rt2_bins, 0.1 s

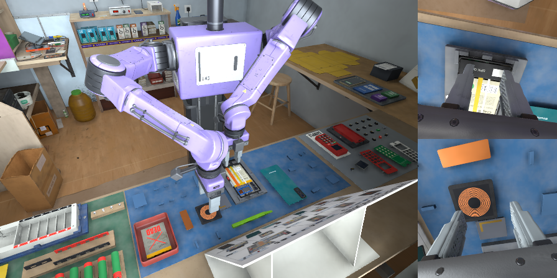R 546 -172 46, 0 0 -100, -99 -13 0, 63. L 402 -44 40, 0 0 -100, -13 99 0, 38. Base. Camera 955 -294 618, -75 22 -62, 28 96 0

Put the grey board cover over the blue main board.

0 128 128 128 128 128 128 85 133 144 132 128 128 128 122 128 128 128
